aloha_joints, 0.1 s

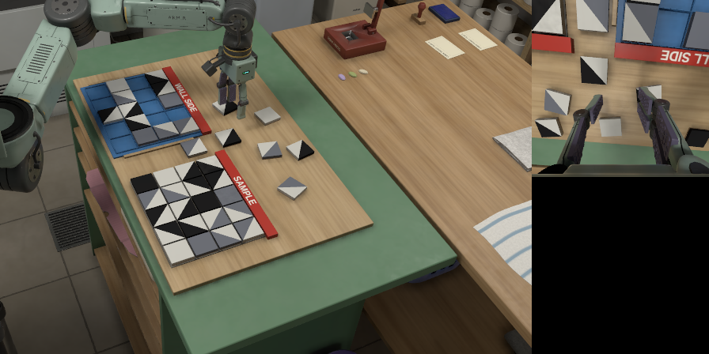R joints -58 106 86 89 -107 -94 -37, 758 115 71, -1 -1 -100, -9 100 0, 56. Torso joints 617. Base. Camera 192 -1008 1081, 37 61 -70, 89 -45 8
[-1.018, 1.859, 1.502, 1.548, -1.867, -1.647, -0.639, 0.47, 0.617, 0.000, 0.000, 0.000]

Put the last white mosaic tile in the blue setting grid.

[-0.885, 1.837, 1.545, 1.360, -1.831, -1.648, -0.611, 0.47, 0.618, 0.000, 0.000, 0.000]
